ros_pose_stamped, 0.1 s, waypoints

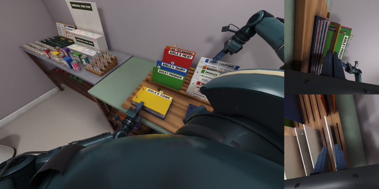R 281 -723 212, 31 14 -94, 41 -91 0, 16. L 360 -233 56, 44 -90 0, 0 0 100, 2. Base. Head -35 49. Camera 93 -45 514, 54 -38 -75, -58 -81 0
right_pose: {position: {x: 0.2809, y: -0.7234, z: 0.2124}, orientation: {x: -0.963, y: -0.206, z: -0.167, w: 0.037}}
right_gripper: {position: 0.0158}
left_pose: {position: {x: 0.3604, y: -0.2330, z: 0.0557}, orientation: {x: 0.691, y: 0.158, z: 0.159, w: 0.688}}
left_gripper: {position: 0.0015}
base: {forward: 0.0000, left: 0.0000, turn_left: 0.000}
head: {pan: -0.619, tilt: 0.852}

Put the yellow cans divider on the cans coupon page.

right_pose: {position: {x: 0.2806, y: -0.7236, z: 0.2058}, orientation: {x: -0.963, y: -0.206, z: -0.168, w: 0.037}}
left_pose: {position: {x: 0.3604, y: -0.2331, z: 0.0565}, orientation: {x: 0.686, y: 0.157, z: 0.158, w: 0.693}}
left_gripper: {position: 0.0000}
base: {forward: 0.0000, left: 0.0001, turn_left: 0.001}
